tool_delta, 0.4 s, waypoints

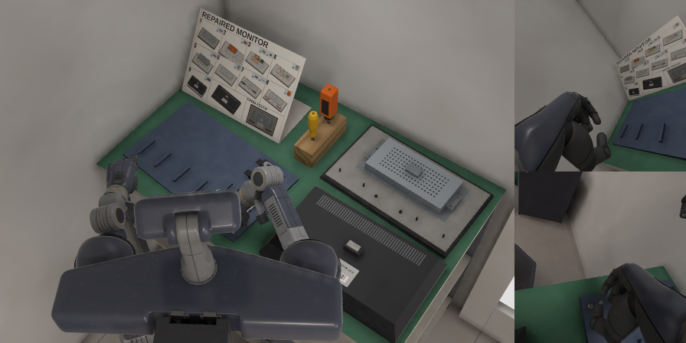R -148 1605 965, 0 100 0, -99 0 -13, 6, tips 18 32 107, 18 62 108, 6 44 74, -10 40 66, -21 39 60. L -406 1433 1047, 3 82 57, -4 57 -82, 6, tips 17 -32 107, 18 -62 108, 6 -43 74, -10 -40 66, -21 -39 59. Base. Camera 1643, -4 81 59, 100 5 0

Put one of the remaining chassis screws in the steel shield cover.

R501500530500500500499t500500500i500500500m500500499r500499499l500499499 L500500501500500500500 B500500499
